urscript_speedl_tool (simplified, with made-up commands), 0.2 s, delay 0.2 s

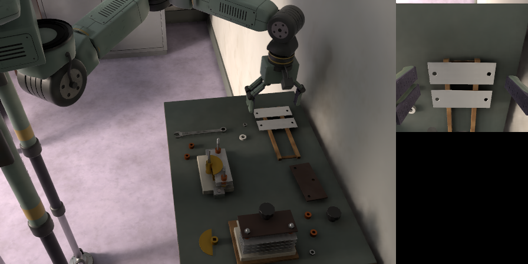R 200 714 861, 0 100 0, 99 0 12, 117. Base. Camera 1528, -1 69 73, 100 1 0

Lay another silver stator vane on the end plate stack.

speedl(in_tool([-0.001, 0.001, 0.014, 0.00, 0.00, 0.00]), a=5)
rq_move(44)
set_base([0.000, 0.000, 0.00])
